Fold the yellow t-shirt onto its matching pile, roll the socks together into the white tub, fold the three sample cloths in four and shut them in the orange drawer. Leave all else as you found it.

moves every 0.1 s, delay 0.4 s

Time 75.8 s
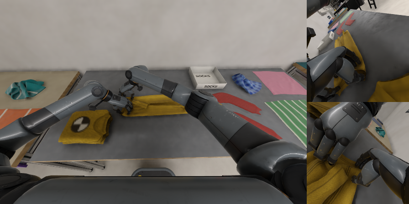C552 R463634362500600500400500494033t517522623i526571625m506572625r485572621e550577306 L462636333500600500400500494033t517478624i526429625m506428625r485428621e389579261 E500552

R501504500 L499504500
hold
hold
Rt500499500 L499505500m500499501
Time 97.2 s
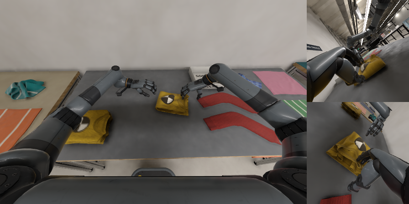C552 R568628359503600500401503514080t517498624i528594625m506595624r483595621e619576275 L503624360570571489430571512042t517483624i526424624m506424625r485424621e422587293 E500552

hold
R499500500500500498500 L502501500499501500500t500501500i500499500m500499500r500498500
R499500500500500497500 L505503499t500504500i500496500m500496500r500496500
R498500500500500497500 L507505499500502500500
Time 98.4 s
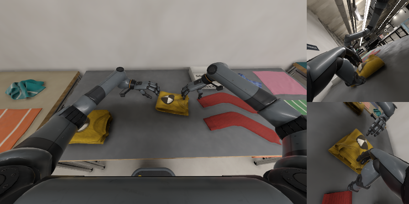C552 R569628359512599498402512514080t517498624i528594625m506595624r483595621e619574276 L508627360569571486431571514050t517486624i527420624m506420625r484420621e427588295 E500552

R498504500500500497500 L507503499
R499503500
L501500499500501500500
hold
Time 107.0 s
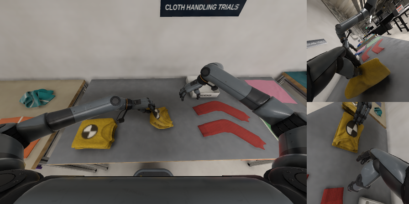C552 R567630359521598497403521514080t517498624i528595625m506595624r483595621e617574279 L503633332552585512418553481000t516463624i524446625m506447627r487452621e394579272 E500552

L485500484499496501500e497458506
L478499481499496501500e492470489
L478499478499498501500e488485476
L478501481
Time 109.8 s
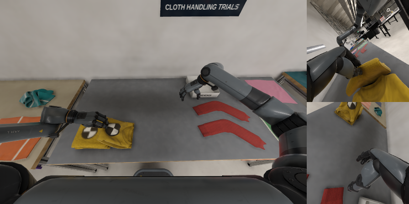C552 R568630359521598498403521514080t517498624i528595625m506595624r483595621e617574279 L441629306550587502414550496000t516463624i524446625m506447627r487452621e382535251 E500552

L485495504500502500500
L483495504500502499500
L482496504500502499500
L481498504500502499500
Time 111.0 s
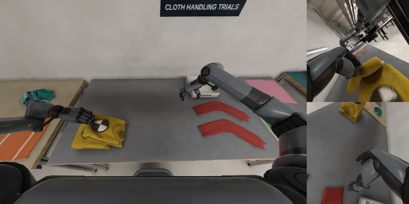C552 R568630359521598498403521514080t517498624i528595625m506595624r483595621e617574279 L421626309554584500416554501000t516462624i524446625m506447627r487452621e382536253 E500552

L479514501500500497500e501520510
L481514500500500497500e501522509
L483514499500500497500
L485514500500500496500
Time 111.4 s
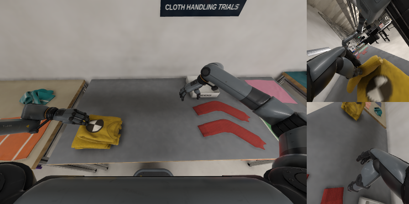C552 R568630359521598498403521514080t517498624i528595625m506595624r483595621e617574279 L411630310558581500419558500000t516462624i524446625m506447627r487452621e382541258 E500552

L486514500500499496500
L487514500500499497500
L489513499500499497500
L490512499500500497500
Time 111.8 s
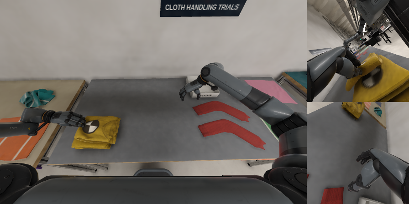C552 R568630359521598498403521514080t517498624i528595625m506595624r483595621e617574279 L403636310562578500422562500000t516462624i524446625m506447627r487452621e383550262 E500552

L492510499500500498500
L496507500
hold
hold
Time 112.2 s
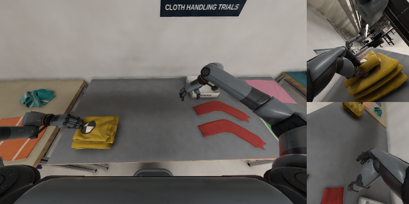C552 R568630359521598498403521514080t517498624i528595625m506595624r483595621e617574279 L398642310567574501426567499000t516462624i524445625m506447627r487452621e385560266 E500552

hold
hold
hold
hold
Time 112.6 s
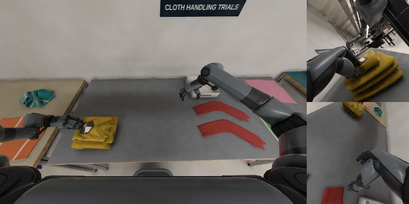C552 R567630359521598498403521514080t517498624i528595625m506595624r483595621e617574279 L397644310568573501427568499000t516462624i524445625m506447627r487452621e387565268 E500552

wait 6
L498498499
L496496498500500502500
L494495497500500503500
L493495497
L493497497499500502500
L493499497
L494501498500500502500
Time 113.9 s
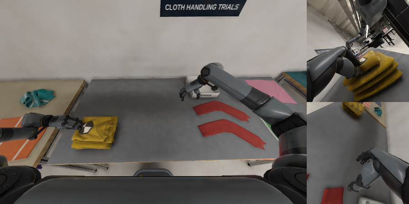C552 R568630359521598497403521514080t517498624i528595625m506595624r483595621e617574279 L396643309567574501426567499000t516462624i524445625m506447627r487452621e386564267 E500552

L495502498
hold
L499500499
hold
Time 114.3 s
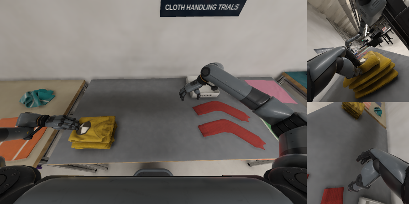C552 R568630359521598498403521514080t517498624i528595625m506595624r483595621e617574279 L393642308565576500424565499000t516462624i524445625m506447627r487452621e385562266 E500552

hold
L500499500t505465483i498519491m500513493r500498500
L499499500t502485493i500504497m500499497r499492500
L499498500t501510499i501486500m500482500r498481501
L499498500t500520499i501485499m500480498r498479500
L498498500t500524500i502481499m500482498r499486500
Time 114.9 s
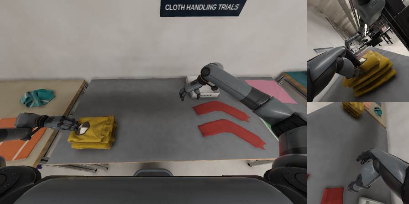C552 R568630359521598498403521514080t517498624i528595625m506595624r483595621e617574279 L392642308564577501423564499000t516462624i524445625m506447627r487452621e385562266 E500552

L498498500501500501500t500514500i501489499m500492498r499490499
L499498500t500504500i500495500
L498498500
L497498500m500500501r500498500
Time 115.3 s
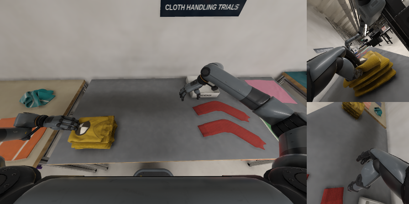C552 R568630359521598498403521514080t517498624i528595625m506595624r483595621e617574279 L391642308564577501423564499019t517469623i525435625m506432626r486435622e385562266 E500552

L497498500500500501500
L496499500
L494499500500500502500
L493498499499500502500
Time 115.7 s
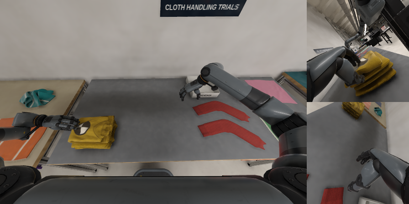C552 R568630359521598498403521514080t517498624i528595625m506595624r483595621e617574279 L390641308563577501423563499041t517482623i526424624m506425624r485426621e385561265 E500552

L492497499500500502500
L492498500500500503500
L493497500500500503500
L494495500500499503500
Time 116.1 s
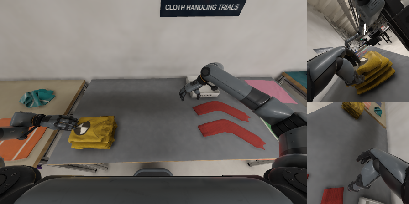C552 R568630359521598498403521514080t517498624i528595625m506595624r483595621e617574279 L388640308562578501422562499041t517482623i526425624m506424625r485425621e385561265 E500552

L495492500500499504500
L496489500500499506500
L496486500500498506500
L497484499500498506500
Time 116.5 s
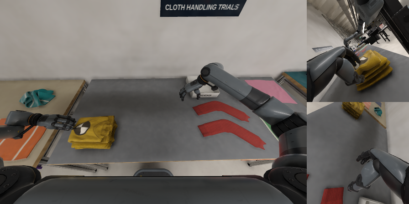C552 R568630359521598498403521514080t517498624i528595625m506595624r483595621e617574279 L385639308559581501419559499041t517482623i526425624m506424625r485425621e385561265 E500552

L497484499500498507500
L498489500
hold
hold
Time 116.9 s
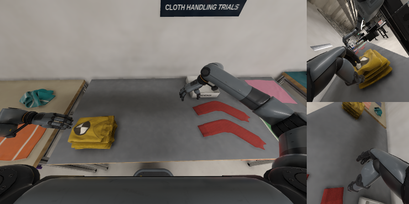C552 R568630359521598497403521514080t517498624i528595625m506595624r483595621e617574279 L383635308553585502415553497041t517482623i526425624m506424625r485425621e383553262 E500552

hold
L502498500499499502500
L505494500499498505500
L508492501499497507500
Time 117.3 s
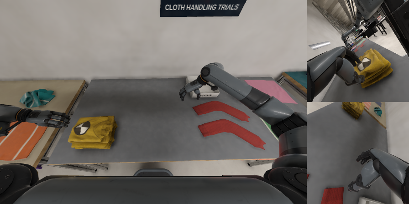C552 R567630359521598498403521514080t517498624i528595625m506595624r483595621e617574279 L382631308547588503412547496041t517482623i526425624m506424625r485425621e382547258 E500552

L509493501500497508500
L511494502500497508500
L513495502499497508500
L515496502499496509500
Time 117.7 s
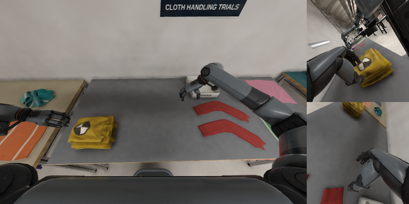C552 R568630359521598497403521514080t517498624i528595625m506595624r483595621e618574279 L383630308544590503410544494041t517482623i526425624m506424625r485425621e382544256 E500552

L516497502499496510500
L519498502498496511500
L522501503498496511500
L525504504498495512500
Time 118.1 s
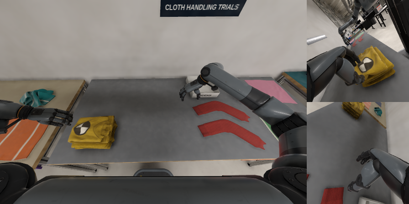C552 R568630359521598497403521514080t517498624i528595625m506595624r483595621e617574279 L387628309532595503406532490041t517482623i526425624m506424625r485425621e381537249 E500552

L526507503498495512500
L523508502499497509500
L519510502499498506500
L512514501499499503500
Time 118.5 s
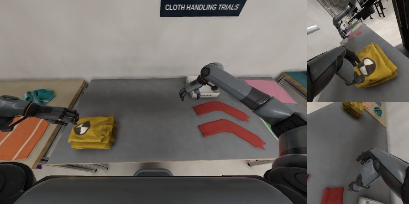C552 R568630359521598498403521514080t517498624i528595625m506595624r483595621e617574279 L395628310516599502403516484041t517482623i526425624m506424625r485425621e381532243 E500552

L507517500
L503518500
L502516500
L500510500
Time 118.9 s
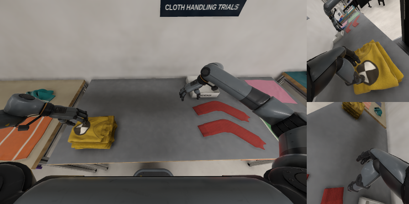C552 R567630359521598498403521514080t517498624i528595625m506595624r483595621e617574279 L404632311501600500402501478041t517482623i526425624m506424625r485425621e381531241 E500552

hold
hold
hold
L500500500
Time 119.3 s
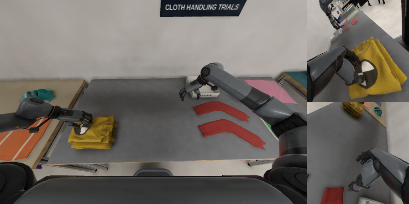C552 R568630359521598498403521514080t517498624i528595625m506595624r483595621e617574279 L406639311501600499402500478041t517482623i526425624m506424625r485425621e381533245 E500552

L500503500
L500504500
L500505500
L500505500
L500505500
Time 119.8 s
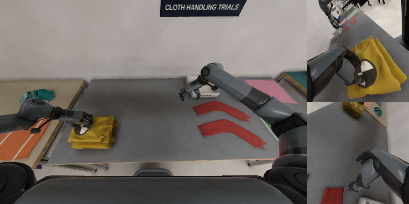C552 R568630359521598498403521514080t517498624i528595625m506595624r483595621e617574279 L406640311501600500402500478041t517482623i526425624m506424625r485425621e381534245 E500552

L500504500i500501501
L500501499
Lt500500501
L500501500
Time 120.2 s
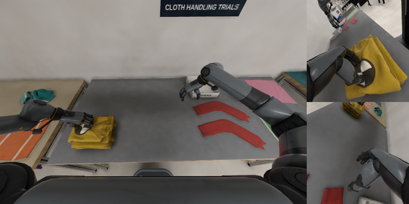C552 R568630359521598498403521514080t517498624i528595625m506595624r483595621e617574279 L406642311501600500402500478041t517482623i526425624m506425625r485425621e381534247 E500552

hold
L500501500
hold
L500501500i500500499
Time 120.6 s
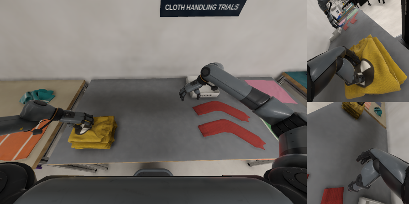C552 R568630359521598498403521514080t517498624i528595625m506595624r483595621e617574279 L406642311501600500402500478040t517482624i526425625m506425625r485425621e381535247 E500552

hold
Lt500500499
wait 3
L501501499
L503501498
L504501496
L504501496
L504501496t501500501i500500501
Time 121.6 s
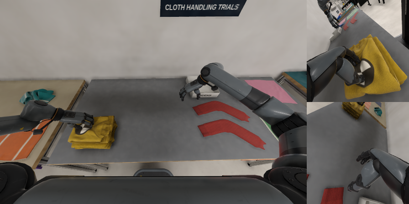C552 R568630359521598498403521514080t517498624i528595625m506595624r483595621e617574279 L406643311501600500402500478040t517481623i526425624m506425625r485425621e381535247 E500552

L504501496
L505501495t501499501
L505501495t501498500
L503501496i500498500
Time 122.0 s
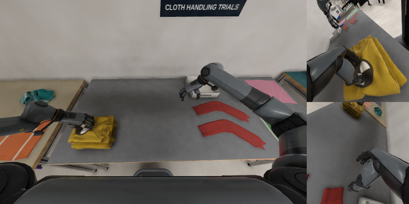C552 R568630359521598498403521514080t517498624i528595625m506595624r483595621e617574279 L407643309500600500402500478040t516482623i526426624m506425625r485425621e381534246 E500552

L502501498500500500500i500497500
Lt501498500
hold
hold
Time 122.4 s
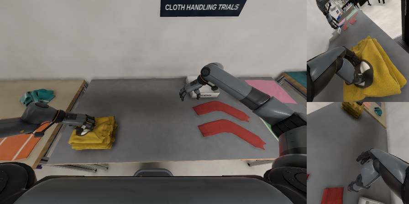C552 R568630359521598498403521514080t517498624i528595625m506595624r483595621e617574279 L409643308500600500402500478040t516483624i526427625m506425625r485425621e381534245 E500552

L500493499t501498499i500498500
L500485500
L501479500i500498500
L501476500t500501500i500501500
